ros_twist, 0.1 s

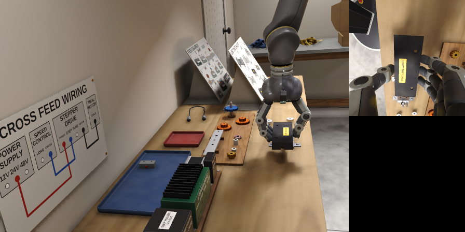R 415 15 90, 0 0 -100, 91 41 0, 53, tips 0 -39 176, 30 37 178, 0 37 178, -30 37 178. Base. Camera -36 990 520, 64 -70 -32, -76 -64 -11

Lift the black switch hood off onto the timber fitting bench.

twist: {linear: {x: -0.061, y: 0.127, z: -0.120}, angular: {x: 0.00, y: 0.00, z: 0.00}}
gripper: {position: 0.039}
thumb: {thumb_x: 0.000, thumb_y: 0.000, thumb_z: 0.000}
index: {index_x: 0.000, index_y: 0.000, index_z: 0.000}
middle: {middle_x: 0.000, middle_y: 0.000, middle_z: 0.000}
ring: {ring_x: 0.000, ring_y: 0.000, ring_z: 0.000}
cmd_vel: {linear: {x: 0.000, y: 0.000}, angular: {z: 0.00}}
